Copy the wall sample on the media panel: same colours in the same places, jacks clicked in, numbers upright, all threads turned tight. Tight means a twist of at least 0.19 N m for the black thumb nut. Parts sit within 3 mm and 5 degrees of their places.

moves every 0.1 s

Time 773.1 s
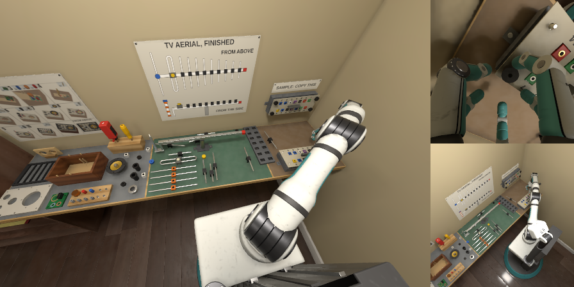C550 R664673394500600500401500511064t500461647i544478648m524532646r476533647l462488647e595583324

R491499509i502504500
R495500513i498507500
R499500515i493509499
R504500515i487511499
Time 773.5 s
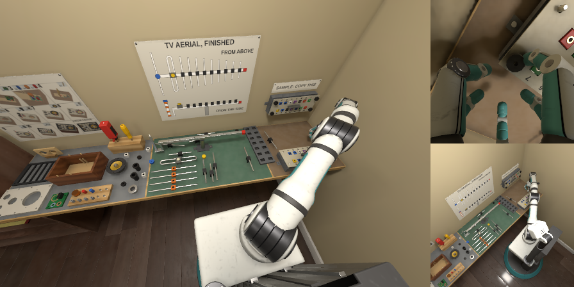C550 R663673400500600499401500511064t500461647i557486648m524532646r476533647l462488647e595586327

R508500513i480509498
R511500507i475504497
R513499501i472498496
R514499492i477493496
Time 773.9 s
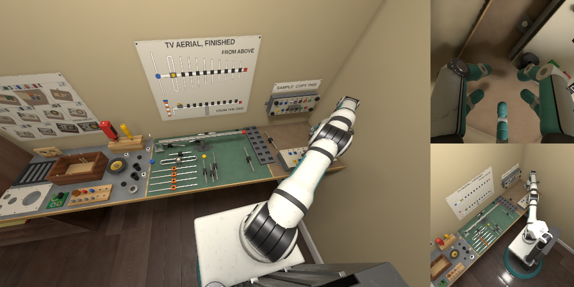C550 R667673401500600500401500512064t500461647i533496644m524532646r476533647l462488647e597595329

R512500485i488492498
R506499483i498494501
R500500484i505492503
R495500487i511493505
